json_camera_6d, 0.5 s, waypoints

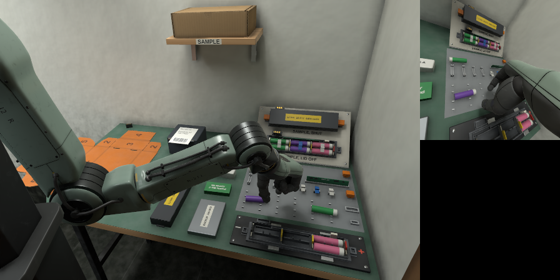R 171 143 734, 2 82 57, 82 -35 46, 15, tips 19 32 149, 21 80 150, 8 52 89, -14 48 80. Base. Camera 578, -6 -86 -51
{"arm": {"position": [0.171, 0.143, 0.734], "rotation": [-0.579, -0.460, 0.674, 0.815, -0.346, 0.465], "gripper": 0.015, "thumb": [0.019, 0.032, 0.149], "index": [0.021, 0.080, 0.150], "middle": [0.008, 0.052, 0.089], "ring": [-0.014, 0.048, 0.080]}, "base": [0.000, 0.000, 0.000]}

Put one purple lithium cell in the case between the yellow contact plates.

{"arm": {"position": [0.146, 0.139, 0.777], "rotation": [-0.965, -0.078, 0.249, 0.251, -0.544, 0.801], "gripper": 0.015, "thumb": [0.019, 0.032, 0.149], "index": [0.021, 0.080, 0.150], "middle": [0.007, 0.052, 0.089], "ring": [-0.014, 0.048, 0.080]}, "base": [0.000, 0.000, 0.000]}
